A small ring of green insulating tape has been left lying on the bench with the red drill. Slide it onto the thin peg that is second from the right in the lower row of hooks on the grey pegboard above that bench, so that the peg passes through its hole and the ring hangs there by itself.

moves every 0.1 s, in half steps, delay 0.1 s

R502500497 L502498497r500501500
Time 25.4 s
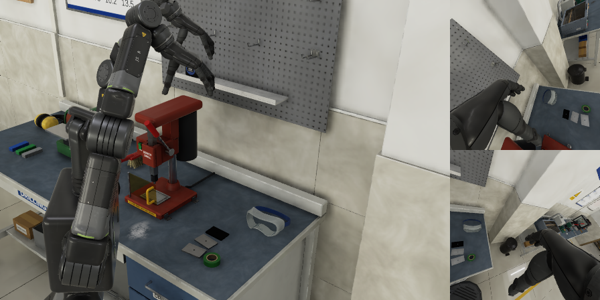C527 R478613558500600500599500513096t515488623i521606624m504606625r487607622l472604602e438623506 L476613641500600500401500487096t515512623i521394624m504394625r487393622l472396602e413630635

L506508494t500496501i500505501m500505500r500505500l500503502
L511524488
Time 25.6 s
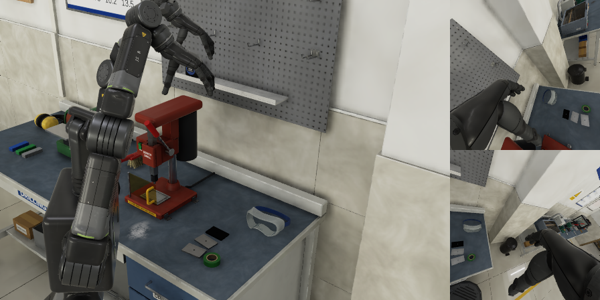C527 R478613558500600500599500513096t515488623i521606624m504606625r487607622l472604602e438623506 L476613641500600500401500487096t515512623i521394624m504394625r487393622l472396602e413630635

L521550480t500496501i500505501m500505500r500505500l500503502
L528574473500498500500t500497501i500501500m500501500r500504500l500503502
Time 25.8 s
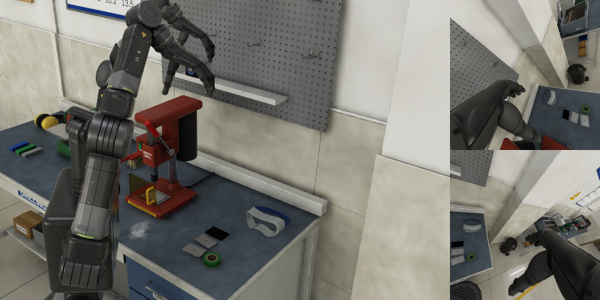C527 R478613558500600500599500513096t515488623i521606624m504606625r487607622l472604602e438623506 L477616639500600500401500487094t515508624i521399625m504398625r488398622l472398604e412631637

L532590466t500490502i500505501m500502500
L536598461t500497500i500502500m500503500
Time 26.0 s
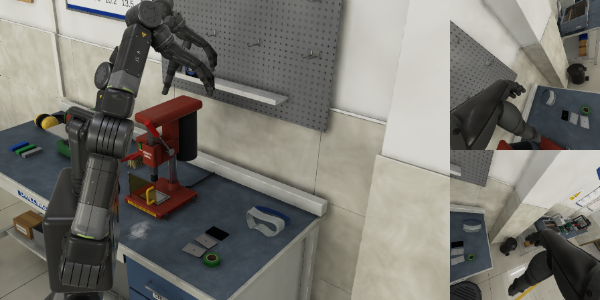C527 R478613558500600500599500513096t515488623i521606624m504606625r487607622l472604602e438623506 L480624637500600500401500487092t515507625i521400625m504399625r488400622l472400605e409634642

L535602458t500493501i500504501
L534606456500498500500t500484501i500508501m500505500
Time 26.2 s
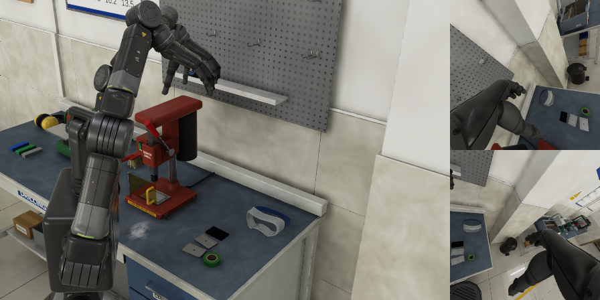C527 R478613558500600500599500513096t515488623i521606624m504606625r487607622l472604602e438623506 L483634634500600500401500486085t515502625i521403626m504401625r488401622l472401605e407638647

L533608457t500499500i500501500m500501500
L532608456500498500500t500507498i500497499
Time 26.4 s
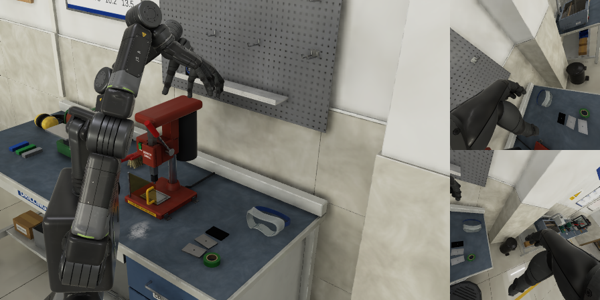C527 R478613558500600500599500512096t515488623i521606624m504606625r487607622l472604602e438623506 L486644630500600500401500486073t515494626i521408627m504403625r488401622l472401605e406642651

L531610458499498502500t500512498m500498500
L529610457
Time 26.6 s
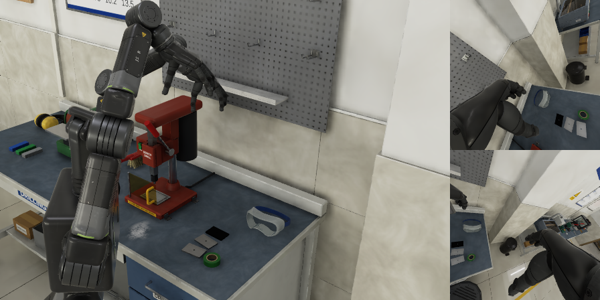C527 R478613558500600500599500512096t515488623i521606624m504606625r487607622l472604602e438623506 L489655626500600500401500485082t515500625i521404626m504403625r488401622l472401605e406645653

L529610457500498500500
L526610457500498500500e518522517
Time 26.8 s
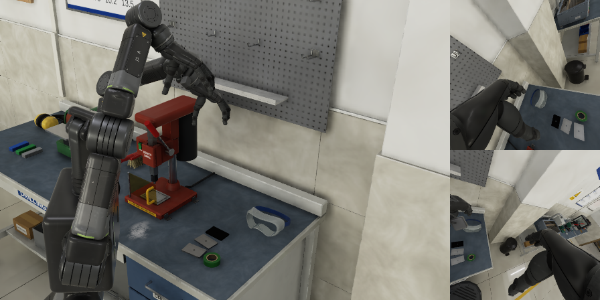C527 R478613558500600500599500512096t515488623i521606624m504606625r487607622l472604602e438623506 L492666622499600500401499485087t515504624i521403626m504402625r488401622l472401605e406647655

L523610458e522518514
L522614457500498500500e525516509
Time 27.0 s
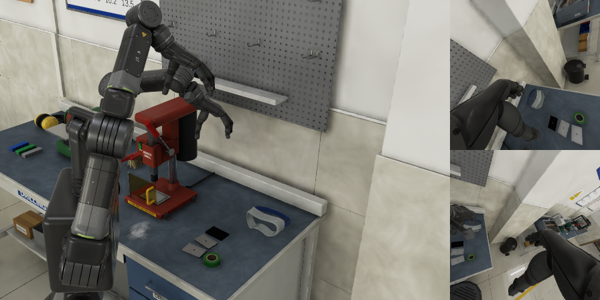C527 R478613558500600500599500513096t515488623i521606624m504606625r487607622l472604602e438623506 L494674619500600500401500484087t515504624i521403626m504402625r488401622l472401605e408648657

L518612459e526510505
L517614461500498500500e531508501
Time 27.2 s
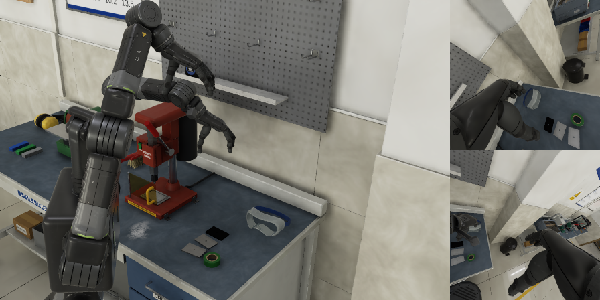C527 R478613558500600500599500513096t515488623i521606624m504606625r487607622l472604602e438623505 L496688614499600501401500483087t515504624i521403626m504402625r488401622l472401605e410650658

L516612462500498500500e536504500
L512614465500498500500
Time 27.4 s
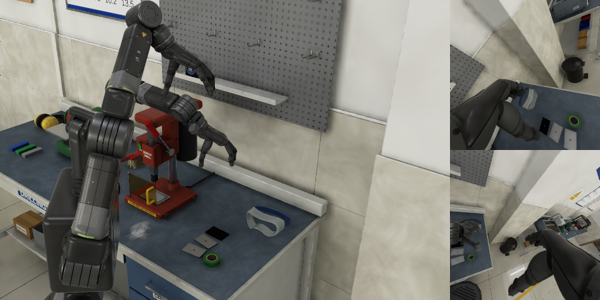C527 R478613558500600500599500513096t515488623i521606624m504606625r487607622l472604602e438623506 L498699610499600501402499483087t515504624i521403626m504402625r488401622l472401605e413650658

L509614465500498500500
L506614466
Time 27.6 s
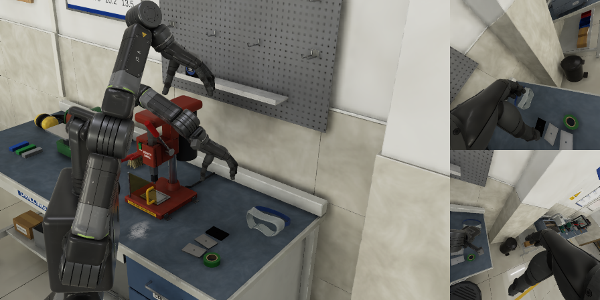C527 R478613558500600500599500512096t515488623i521606624m504606625r487607622l472604602e438623506 L499710607499600501402499482087t515504624i521403625m504402625r488401622l472401605e417650657

L504616469498498499500
L502614472e569520491
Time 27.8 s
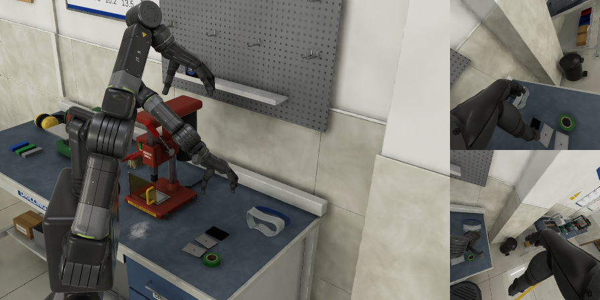C527 R478613558500600500599500512096t515488623i521606624m504606625r487607622l472604602e438623506 L499721604499600501402499482087t515504624i521403625m504402625r488401622l472401605e423650655

L498616474e575530492
L496614478e579538490
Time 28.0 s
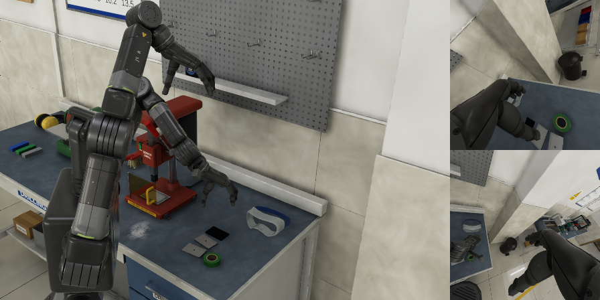C527 R478613558500600500599500512096t515488623i521606624m504606625r487607622l472604602e438623506 L499730602499600500402499481087t515504624i521403625m504402625r488401622l472401605e429651654

L492616480501498498500e582550490
L491614482
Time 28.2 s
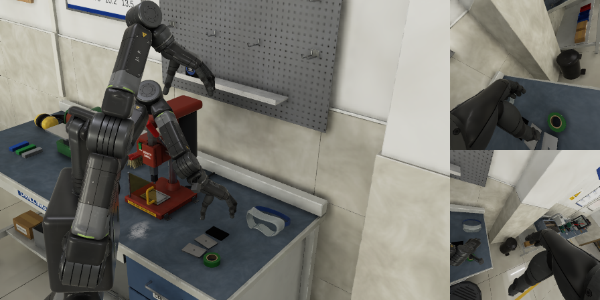C527 R478613558500600500599500512096t515488623i521606624m504606625r487607622l472604602e438623505 L499744599499600500402499481087t515504624i521403625m504402625r488401622l472401605e437655653

L488606485
L486596488
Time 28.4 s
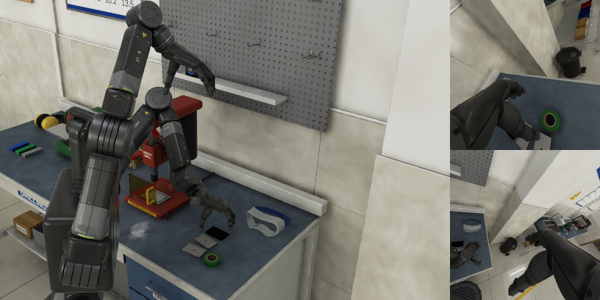C527 R479613558500600500599500513096t515488623i521606624m504606625r487607622l472604602e438623506 L498755598500600500402500480087t515504624i521403625m504402625r488401622l472401605e445660652

L487580491
L490562493
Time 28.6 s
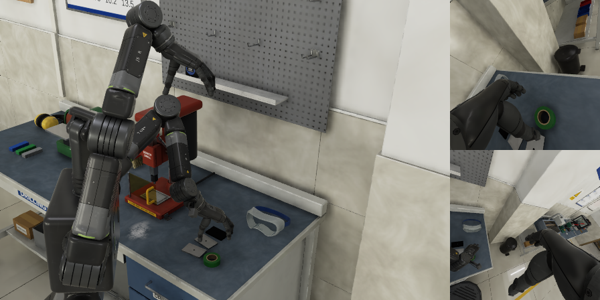C527 R479613558500600500599500512096t515488623i521606624m504606625r487607622l472604602e438623506 L496765597500600500402500480087t515504624i521403625m504402625r488401622l472401605e452667652

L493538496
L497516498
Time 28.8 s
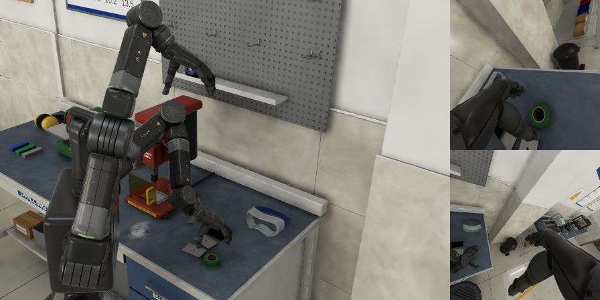C527 R479613558500600500599500512096t515488623i521606624m504606625r487607622l472604602e438623506 L495770597500600500402500480087t515504624i521403625m504402625r488401622l472401605e455672651

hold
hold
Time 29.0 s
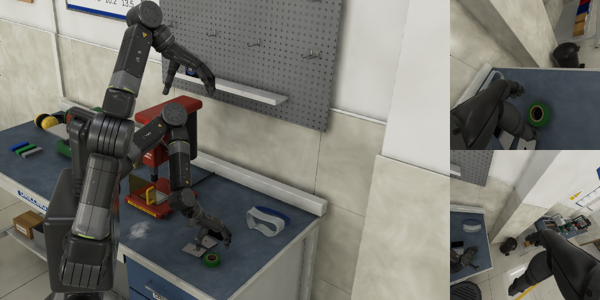C527 R479613558500600500599500513096t515488623i521606624m504606625r487607622l472604602e438623506 L495772596500600500402500480087t515504624i521403625m504402625r488401622l472401605e457674651

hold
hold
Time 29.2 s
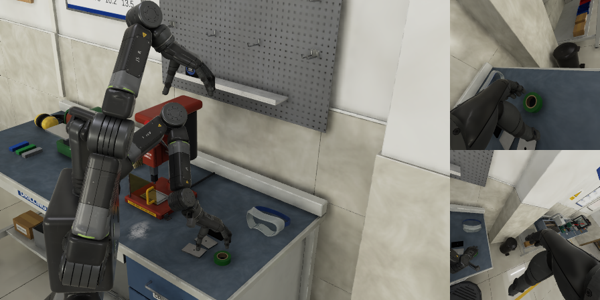C527 R479613558500600500599500513096t515488623i521606624m504606625r487607622l472604602e438623506 L495772597500600500402500480087t515504624i521403625m504402625r488401622l472401605e457674651

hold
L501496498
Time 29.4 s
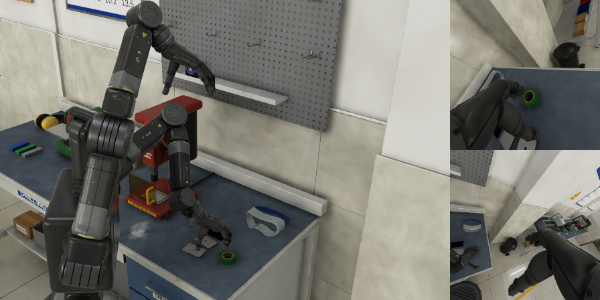C527 R479613558500600500599500513096t515488623i521606624m504606625r487607622l472604602e438623506 L495772597500600500402500480087t515504624i521403625m504402625r488401622l472401605e457674651

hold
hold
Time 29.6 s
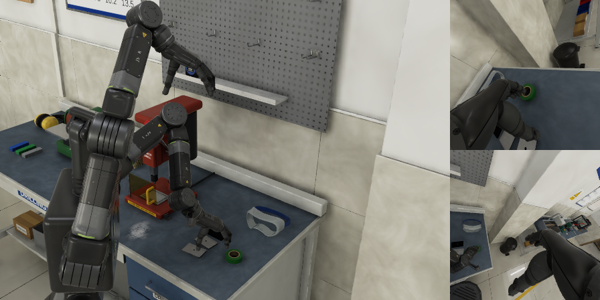C527 R479613558500600500599500512096t515488623i521606624m504606625r487607622l472604602e438623506 L495771597500600500402500480087t515504624i521403625m504402625r488401622l472401605e456674651

L499498497
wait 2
L518498502
L547500510
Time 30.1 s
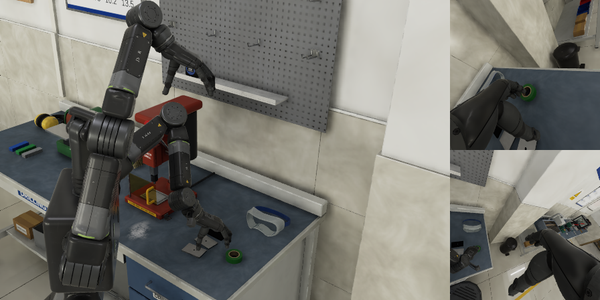C527 R479613558500600500599500512096t515488623i521606624m504606625r487607622l472604602e438623506 L495771596500600500402500480087t515504624i521403625m504402625r488401622l472401605e456674651

L570502513
L577508515
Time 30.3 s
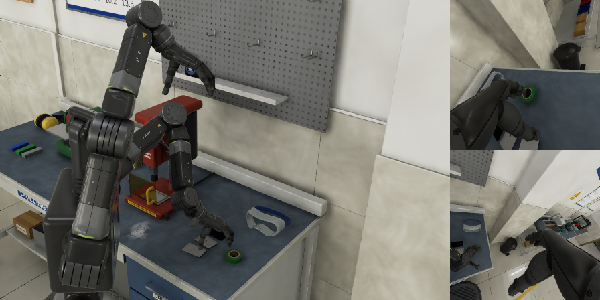C527 R478613558500600500599500513096t515488623i521606624m504606625r487607622l472604602e438623506 L499771597500600500402500480087t515504624i521403625m504402625r488401622l472401605e457673651

L569524512
L555542511
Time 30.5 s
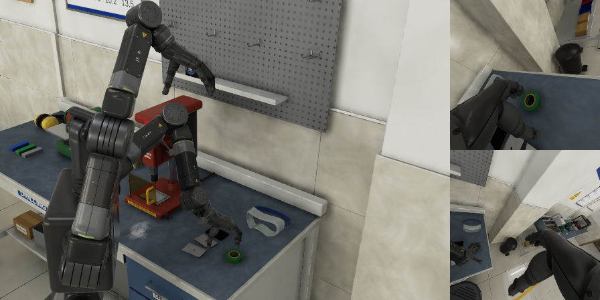C527 R479613558500600500599500512096t515488623i521606624m504606625r487607622l472604602e438623506 L506772599500600500402500480087t515504624i521403625m504402625r488401622l472401605e458673649

L537550506500500500500
L519546503e524526485
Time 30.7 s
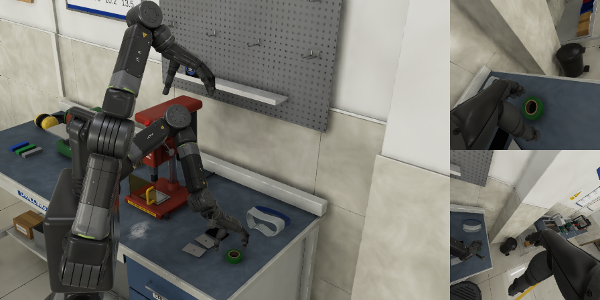C527 R479613558500600500599500512096t515488623i521606624m504606625r487607622l472604602e438623506 L512776600500600500402500480087t515504624i521403625m504402625r488401622l472401605e461675648

L507536500e521512483
L501526498e519500479
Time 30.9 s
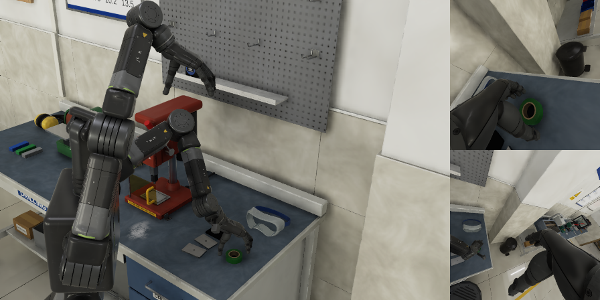C527 R479613558500600500599500512096t515488623i521606624m504606625r487607622l472604602e438623506 L515781601499600500402499480087t515504624i521403625m504402625r488401622l472401605e463679646

Re500498500 L498516499e512500486
Le506496492
